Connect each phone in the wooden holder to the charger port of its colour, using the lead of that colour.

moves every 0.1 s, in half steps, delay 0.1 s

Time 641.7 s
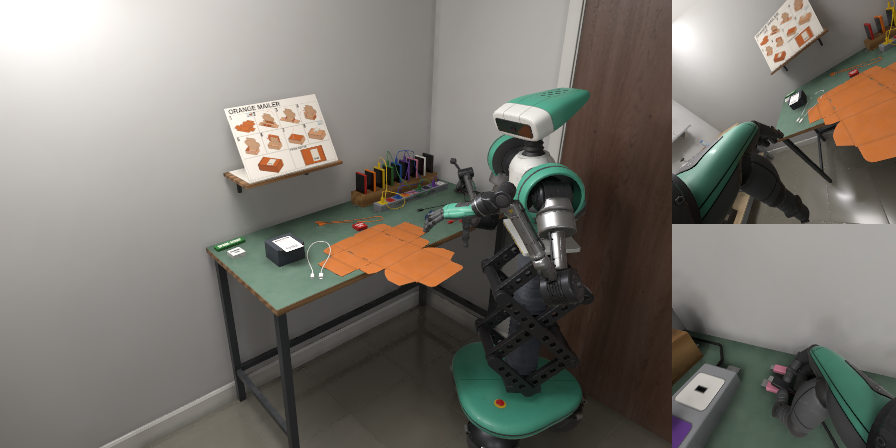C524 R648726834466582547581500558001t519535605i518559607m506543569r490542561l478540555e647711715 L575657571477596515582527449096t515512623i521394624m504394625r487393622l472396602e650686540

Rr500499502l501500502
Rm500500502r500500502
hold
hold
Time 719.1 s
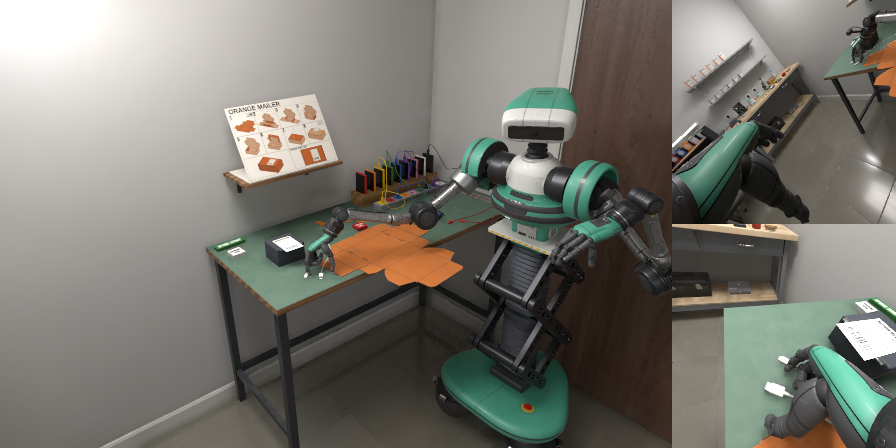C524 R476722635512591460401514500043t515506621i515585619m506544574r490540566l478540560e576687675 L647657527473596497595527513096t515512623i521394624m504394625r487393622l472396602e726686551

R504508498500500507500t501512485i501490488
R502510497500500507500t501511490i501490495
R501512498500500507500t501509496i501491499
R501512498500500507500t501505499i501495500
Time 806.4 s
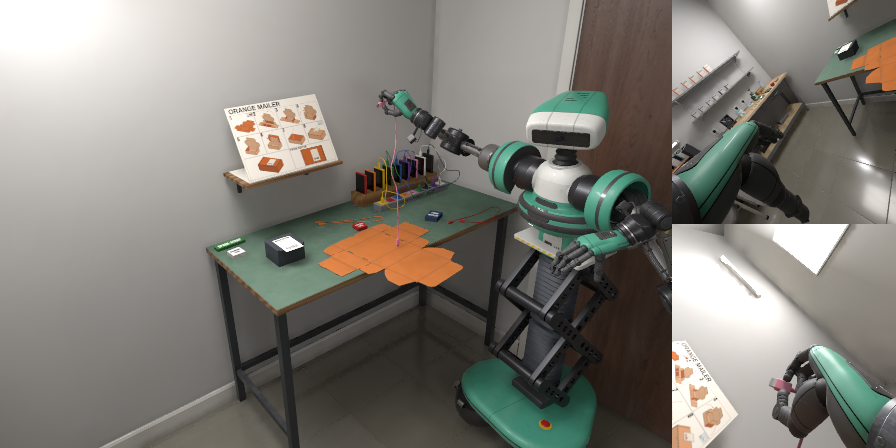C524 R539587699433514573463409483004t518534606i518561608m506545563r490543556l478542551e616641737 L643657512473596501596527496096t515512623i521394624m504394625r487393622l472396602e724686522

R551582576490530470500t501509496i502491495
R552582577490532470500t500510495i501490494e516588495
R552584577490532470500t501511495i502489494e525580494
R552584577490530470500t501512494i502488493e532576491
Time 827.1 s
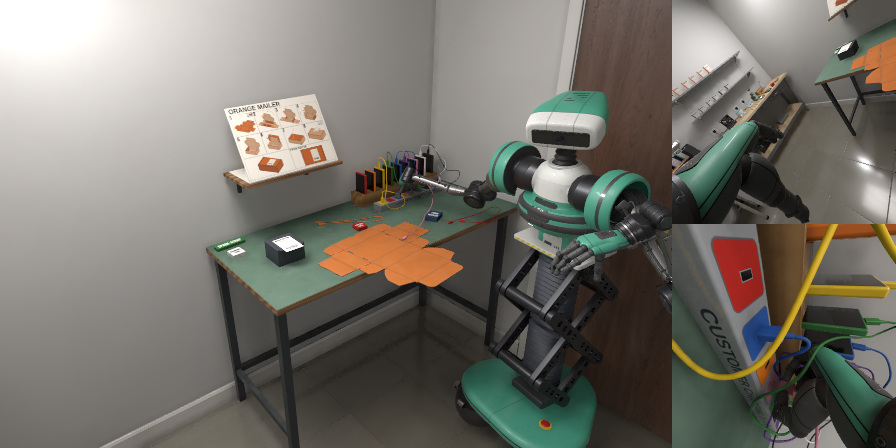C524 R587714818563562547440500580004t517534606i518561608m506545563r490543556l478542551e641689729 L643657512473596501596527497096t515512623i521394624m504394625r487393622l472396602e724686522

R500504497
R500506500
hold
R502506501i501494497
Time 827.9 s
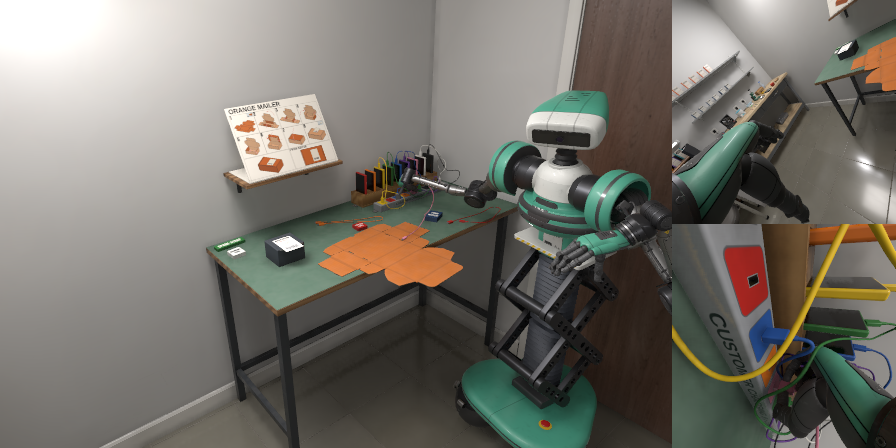C524 R586715817562562547440500580004t517534606i518561608m506545563r490543556l478542551e642689729 L643657512473596501596527497096t515512623i521394624m504394625r487393622l472396602e724686522

R502504501t502511495i502489494
hold
hold
hold
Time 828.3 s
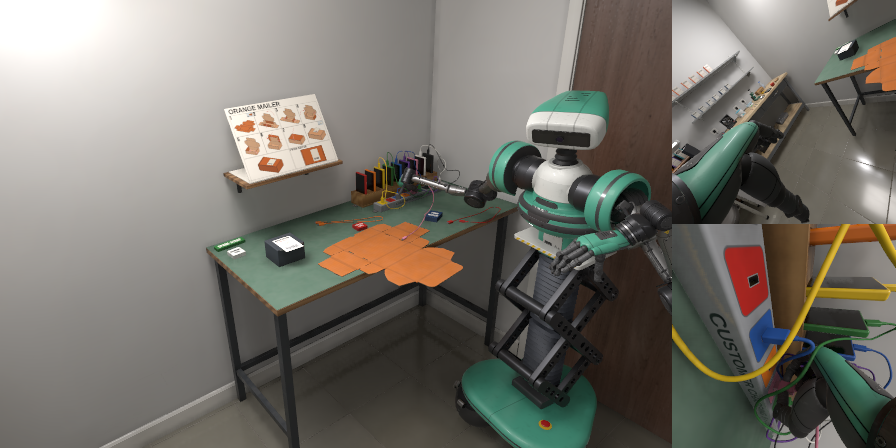C524 R586715817562562548440500580004t517534606i519561608m506545563r490543556l478542551e642689729 L643657512473596501596527497096t515512623i521394624m504394625r487393622l472396602e724686522

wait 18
R502506501
R503508502500498500500t502516491i502484491
R503510502500500500500t503520489i504481489
R503512502498506499500i502481488
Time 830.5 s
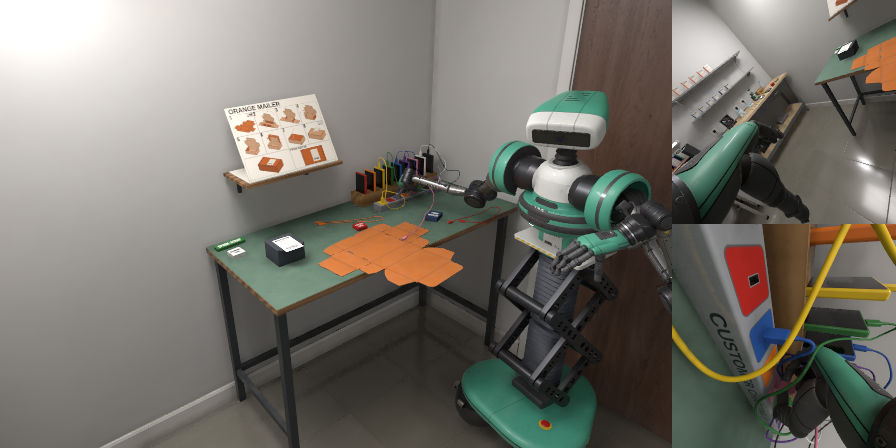C524 R586715817562562548439499579003t517534606i522560608m506545563r490543556l478542551e642689729 L643657512473596501596527497096t515512623i521394624m504394625r487393622l472396602e724686522

R504514501498504499500
R503512502
R504512501498498499500
R503510500
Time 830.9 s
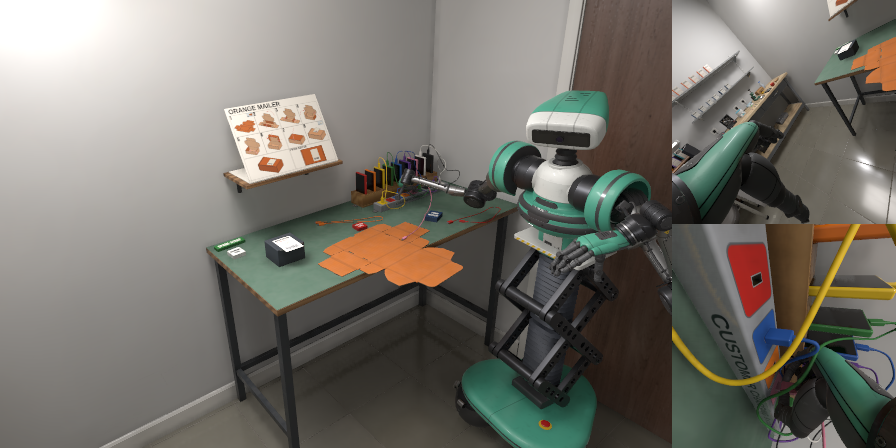C524 R587716817563562547440499580003t515534606i519561609m506545563r490543556l478542551e641689729 L643657512473596501596527497096t515512623i521394624m504394625r487393622l472396602e724686522

hold
hold
hold
hold
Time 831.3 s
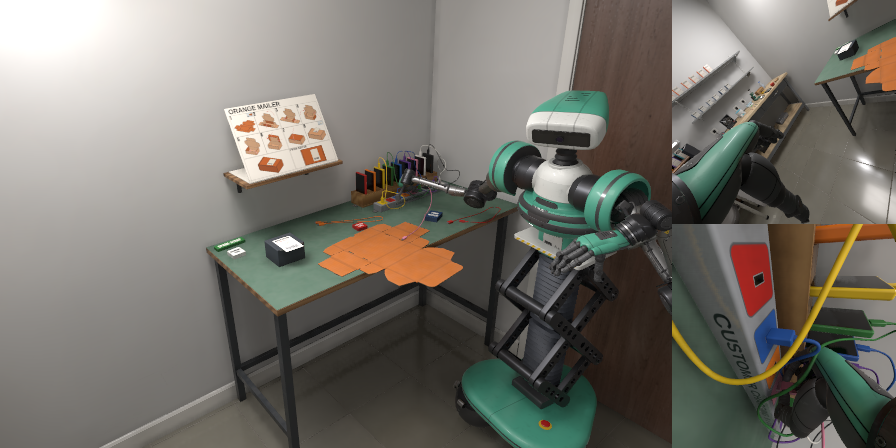C524 R586716817563562547440500580003t515535606i519561609m506545563r490543556l478542551e641689729 L643657512473596501596527497096t515512623i521394624m504394625r487393622l472396602e724686522

hold
hold
R504506501500500500500t504518489i503482488m500500501
R503504500t503510494i502489493m500499504r500498503l500500502
R502502501t502500500i500499498m500500506r500498507l501497505
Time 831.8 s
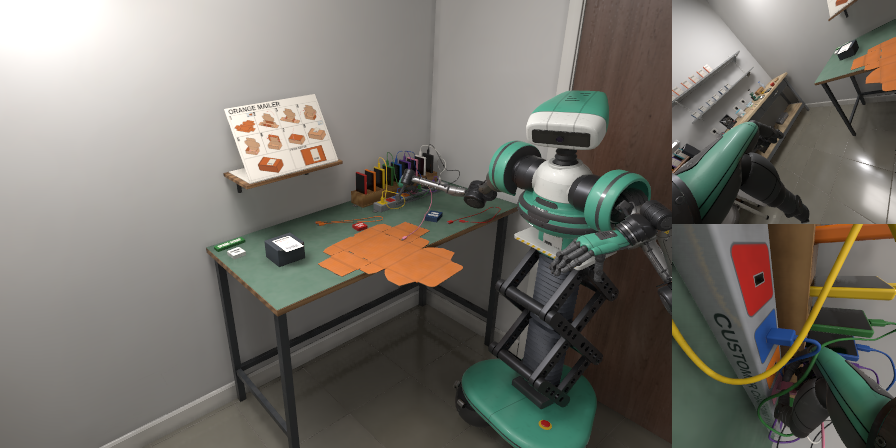C524 R587716817562562547440499580003t516535606i519561609m506544564r490543556l478542551e642689729 L643657512473596501596527497096t515512623i521394624m504394625r487393622l472396602e724686522

R500498500t502495501i499503499m500498508r500498506l501498508
R503494500m500499508r500499505l501498506
R503490502t501495501i498503500m500500506r500500504
R503490502t500498500i499502500m500501503l500500502
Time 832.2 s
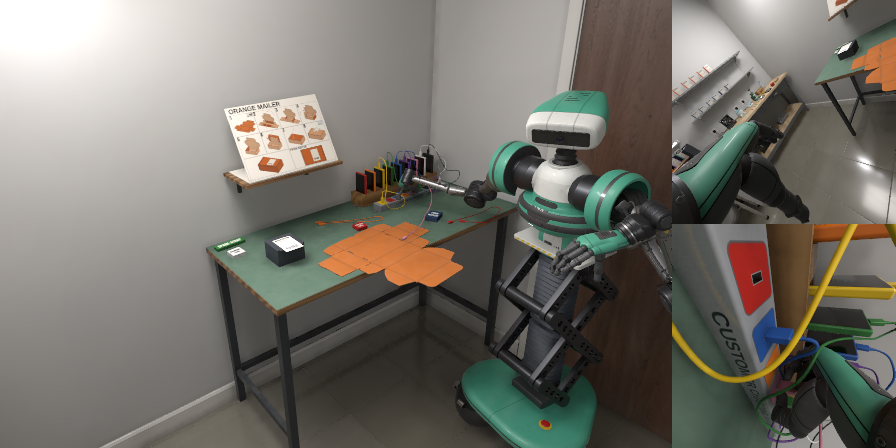C524 R587715817563562547440500580008t518530607i518564608m506543573r490541564l479539559e642689729 L643657512473596501596527496096t515512623i521394624m504394625r487393622l472396602e724686522

R503490502t499500500i499500500r500500502l500500501
Rt500501500i500499500
hold
hold
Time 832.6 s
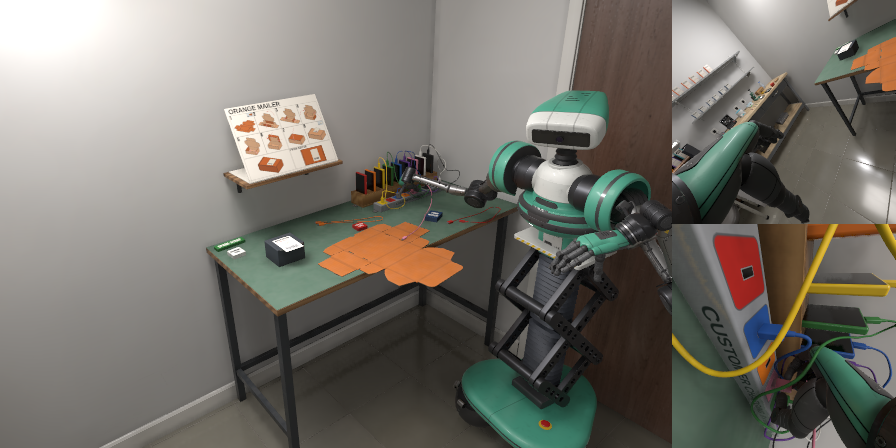C524 R587714818563562547440500580009t518530607i518564608m506544574r490541565l479539560e642689729 L643657512473596501596527497096t515512623i521394624m504394625r487393622l472396602e724686522

hold
R500498503t500502500i500497500
Rt500504500i501495500
Ri501495500
Rt500503500i501495500
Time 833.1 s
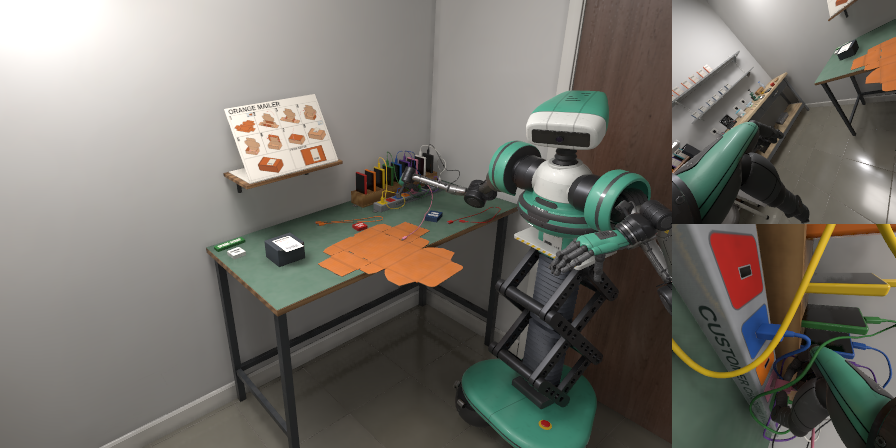C524 R587714818563562547440500580005t518533607i518561608m506544574r490541566l479539560e642688729 L643657512473596501596527497096t515512623i521394624m504394625r487393622l472396602e724686522

Rt500501498i500497498
Rt501507495i502491495m500500497r500500498l500500498
Rt502514492i503486491r500500497l501500497
Rt502515492i503485491m500500497
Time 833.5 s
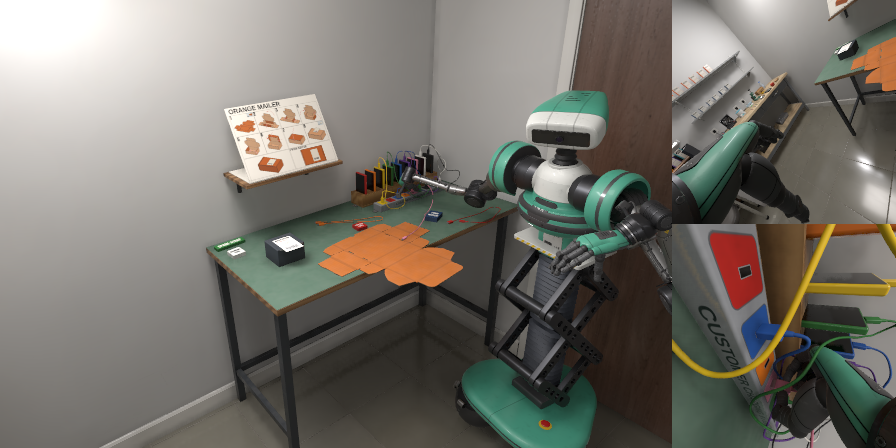C524 R587714818563562547440500580003t518533605i520560608m506544572r490541564l479539558e642688729 L643657512473596501596527496096t515512623i521394624m504394625r487393622l472396602e724686522

Rm500500497r500500497l501501497
Rm500500497r500500497
Rt502515492m500500497l500500498
R500500500i503484491m500500497r500500497l500500498
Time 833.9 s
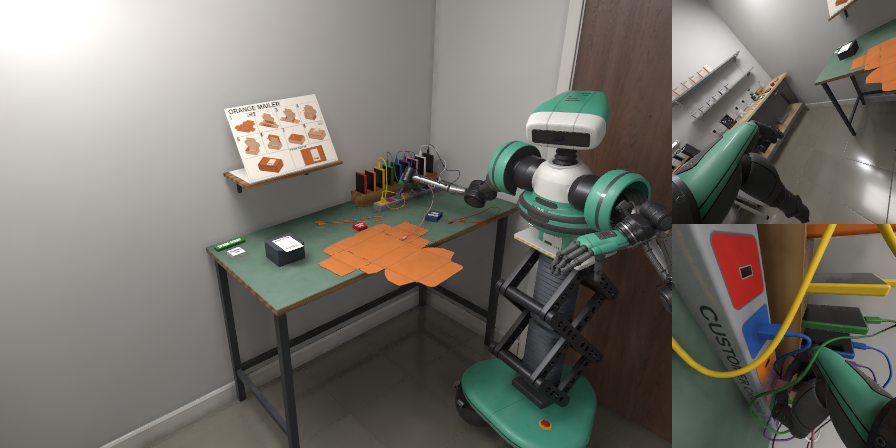C524 R587714818563562547440500580003t518533606i518560608m506544569r490541561l479540555e642688729 L643657512473596501596527497096t515512623i521394624m504394625r487393622l472396602e724686522

hold
Rm500500497r500501497l500501498
hold
Rm500500497l500501498
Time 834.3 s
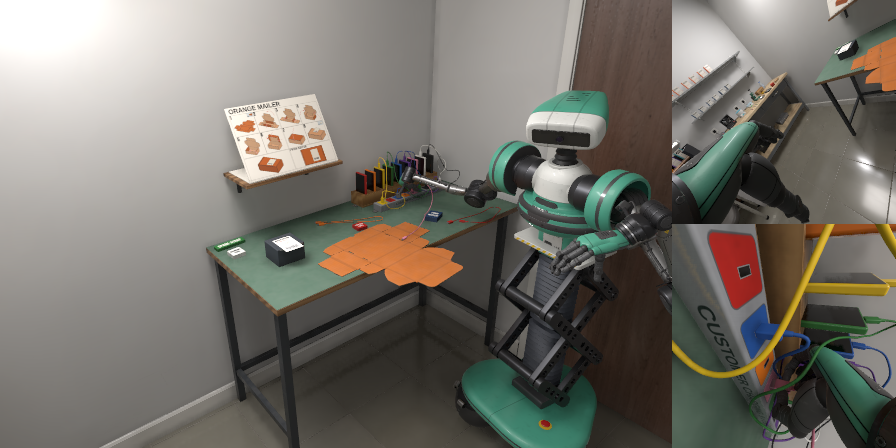C524 R587714818563562547440500580003t518534606i520560608m506544565r490541557l479540553e642688729 L643657512473596501596527496096t515512623i521394624m504394625r487393622l472396602e724686522

hold
Rt501511495i501488493m500500501r500500501l500500501
Rt500503499i499496497m500500506r500499502l501499504
Rt499498500i498502499m500500508r500499506l501497505
Rt500497500i498503499m500501507l500499506
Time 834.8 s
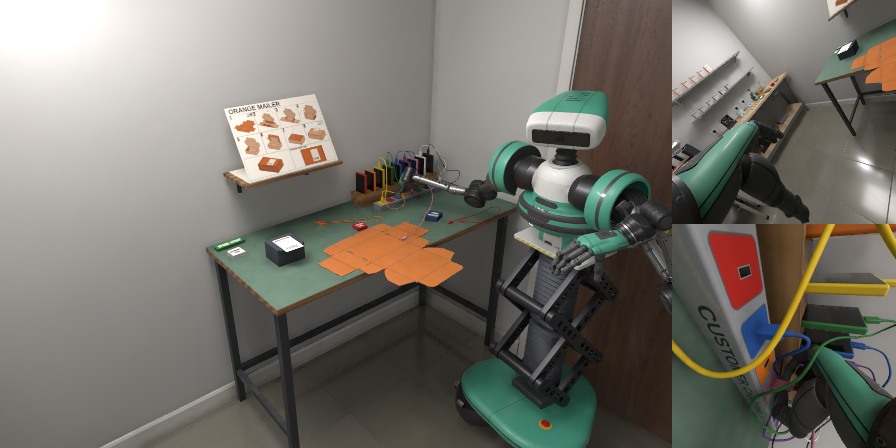C524 R587714818563562547440500580004t518533606i519560608m506544569r491540560l479539555e642688729 L643657512473596501596527497096t515512623i521394624m504394625r487393622l472396602e724686522

Ri499503500m500500505
Rt500498501i499502500m500500502r500500502
R503500502m500500502r500500502
R505500504t500503500i500497500m500500501r500500503
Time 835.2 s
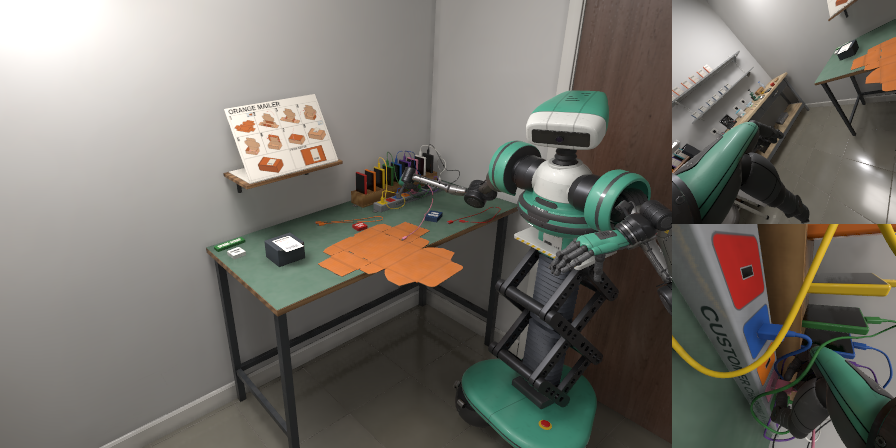C524 R588714818563562547440500580008t518530607i518564608m506544573r491540564l478539559e642689729 L643657512473596501596527497096t515512623i521394624m504394625r487393622l472396602e724686522

Rt500505500i501495500
hold
Rt500499500i500499500
Rt501503497i501495497m500500499r500500499
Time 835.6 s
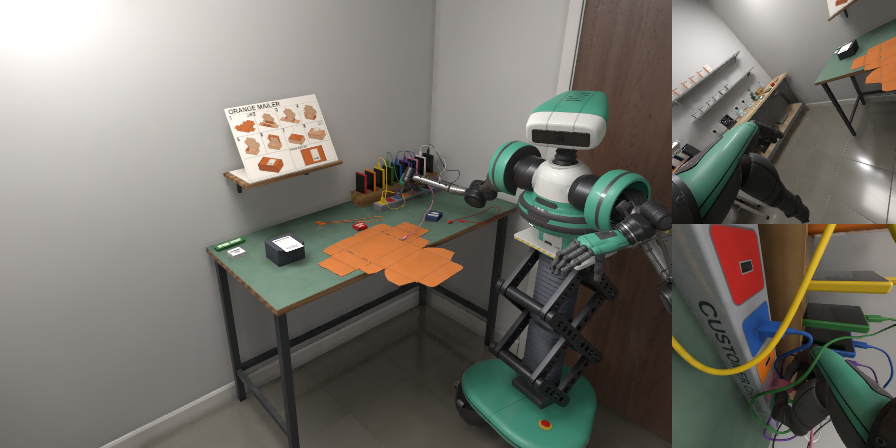C524 R588714818563562547440500580004t517533607i518561608m506544574r490540566l478539559e642689729 L643657512473596501596527497096t515512623i521394624m504394625r487393622l472396602e724686522

Rt501508495i501491495m500500497r500500497l501500497
Rt501513493i502488493
Rt501512494m500500497r500500497
Rm500500497r500500497l501500498
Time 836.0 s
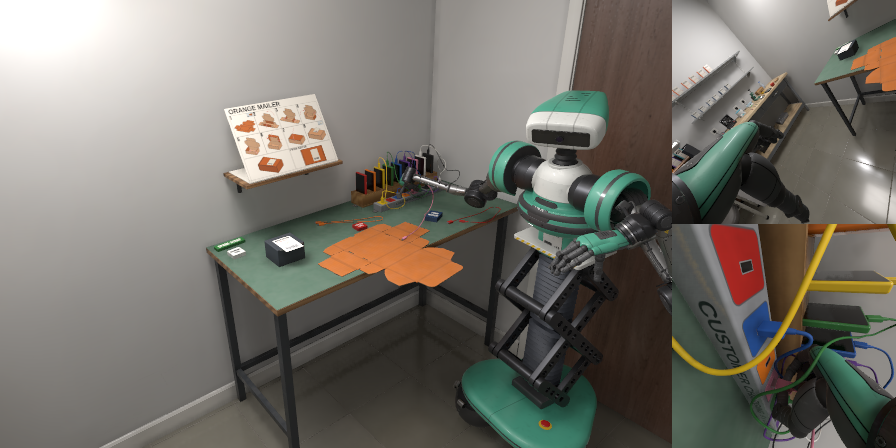C524 R588714818563562547440500580003t518534605i518560607m506544571r491540563l479539557e642689729 L643657512473596501596527497096t515512623i521394624m504394625r487393622l472396602e724686522

Ri502488494m500500497l500500498
Rm500500497r499500497l500500498
Rt502514493i503486492m500500497r499500497l500500498
Rt502518490i504482489m500500497l500501498
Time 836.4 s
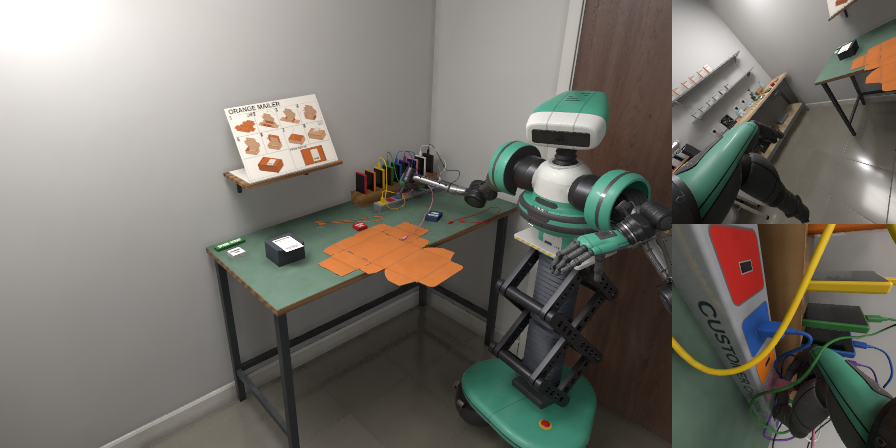C524 R588714818563562547440500580003t518534606i518560608m506544567r490540560l479540554e642689729 L643657512473596501596527497096t515512623i521394624m504394625r487393622l472396602e724686522

R497502498t502519489m500500497r500501497l500501498
R496502495i504481488m500500497l500501498
R496504495t503519489m500501498
R498508496500498500500r500501499l500501499
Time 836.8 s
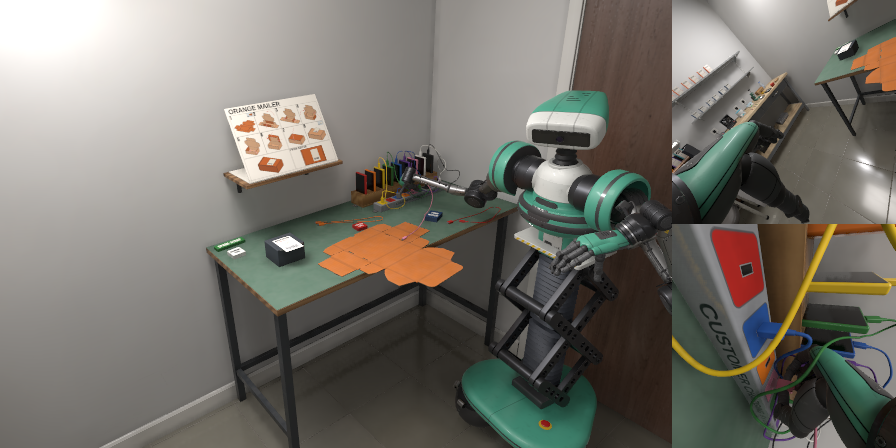C524 R588714818563562547440499580002t516535606i518560608m507544564r490541557l478541552e642689729 L643657512473596501596527496096t515512623i521394624m504394625r487393622l472396602e724686522

R500512497498496499500m500501499l500501499
R500514497498500499500
R500516497498506499500r500501499
R500516497498506499500
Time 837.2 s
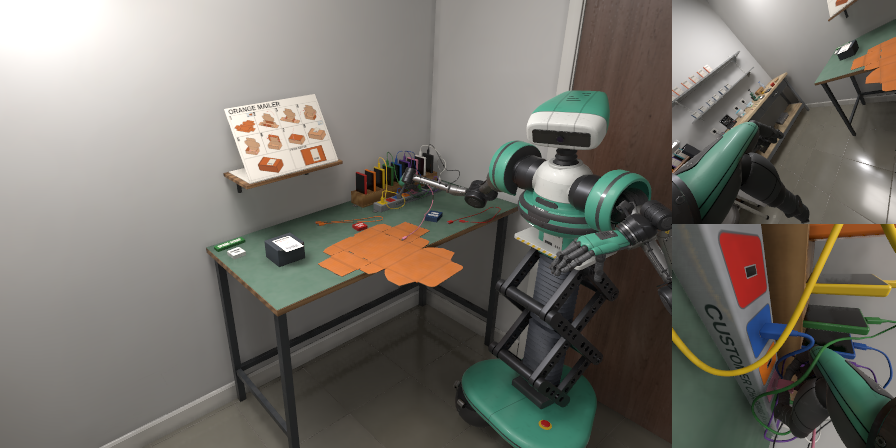C524 R587715818563562547440499580003t516535605i518561608m506545563r490542556l478542551e641689729 L643657512473596501596528497096t515512623i521394624m504394625r487393622l472396602e724686522

hold
hold
hold
hold
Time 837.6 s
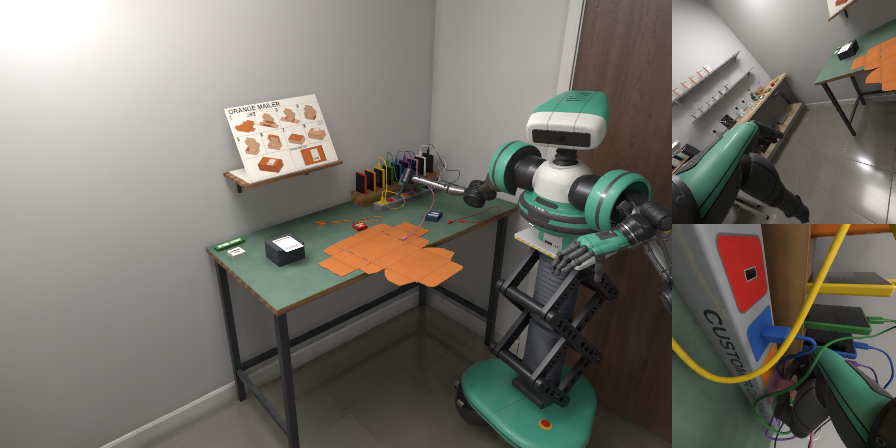C524 R587715818563562547441499581003t516535605i518561608m506545563r490542556l478542551e641688729 L643657512473596501596527497096t515512623i521394624m504394625r487393622l472396602e724686522

hold
hold
hold
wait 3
R502512497503500502500t506524485i506475482r499501500
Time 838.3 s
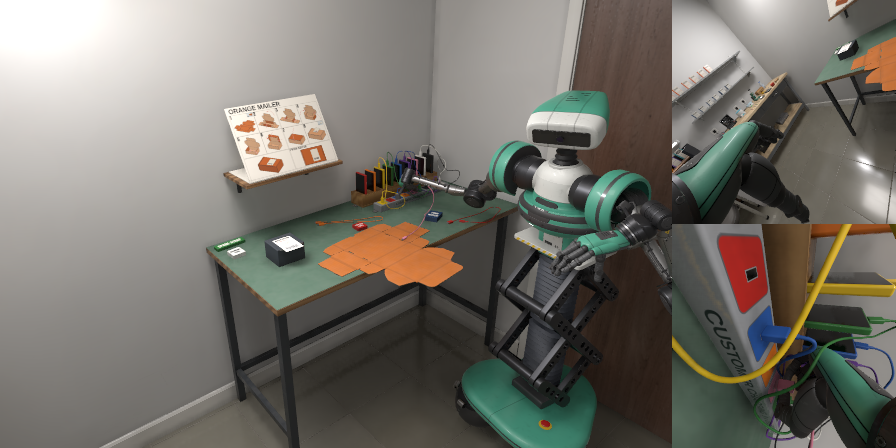C524 R587715818563562547441499581002t516535605i518561608m506545563r490542556l478542551e641689729 L643657512473596501596527497096t515512623i521394624m504394625r487393622l472396602e724686522

R502514494505500506500t506525484i506474481
R502516494505498506500t505525483
R501520496505498504500t506525483i507474480
R501522496503500502500
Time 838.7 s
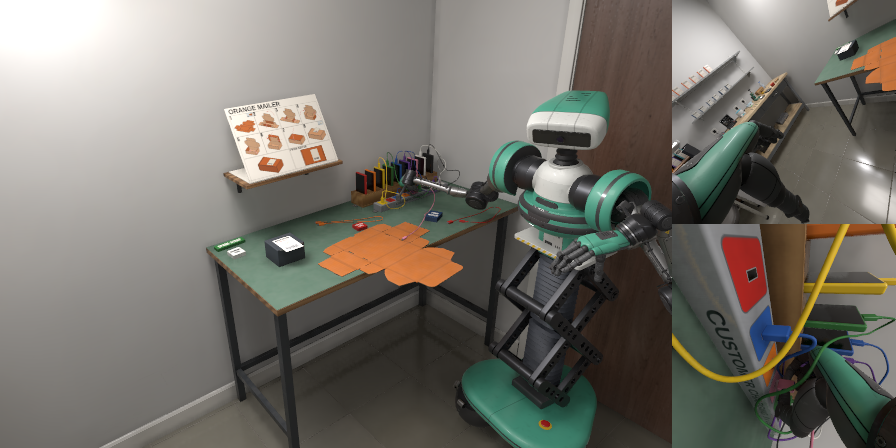C524 R587715817560562550441493580002t515536605i518561609m506545563r489543556l478542551e643690728 L643657512472596501596528497096t515512623i521394624m504394625r487393622l472396602e724686522

R501524496502502501500
hold
R501526498
hold
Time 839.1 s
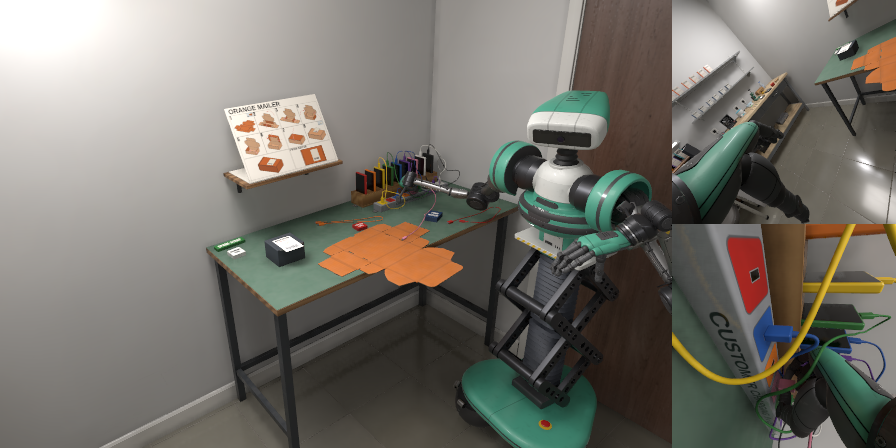C524 R587716817560562551442490581002t514536605i518562609m506545563r489543556l478542551e643691727 L643657512472596502596528497096t515512623i521394624m504394625r487393622l472396602e724686522

hold
hold
hold
hold
